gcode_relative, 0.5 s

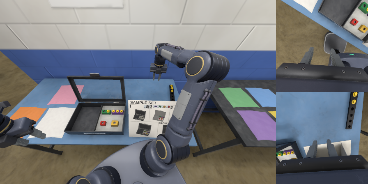R 483 -383 283, 0 1 -100, -51 -86 -1, 28. L 316 322 332, 0 0 -100, 1 -100 0, 50. Base. Head -24 49. Camera 44 -32 750, 60 -27 -75, -41 -91 0

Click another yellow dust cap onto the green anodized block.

T1 G91 G1 X11.4 Y-102.5 Z-28.2 A-0.1 B-0.1 C-1.2 S28.0
T2 G91 G1 X0.1 Y-0.4 Z0.1
